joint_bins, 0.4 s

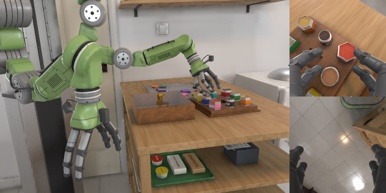R joints 11 -23 72 67 112 157 11, 451 -267 927, 0 0 -100, -1 100 0, 126, tips 18 -74 147, 18 74 147, -18 74 147, -18 -74 147. L joints 35 -17 80 42 55 -98 74, 566 411 954, 56 -12 -82, -21 -98 0, 58, tips 18 37 147, 18 -37 147, -18 -38 147, -18 38 147. Torso joints 729. Base. Camera 830 -648 1226, -49 83 -27, 87 50 -4

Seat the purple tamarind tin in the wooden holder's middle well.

128 128 128 128 128 128 128 255 128 128 128 128 128 128 128 128 128 128 128 128 165 93 144 149 133 123 126 119 128 128 128 128 128 128 128 128 128 128 128 128 128 128 128 128
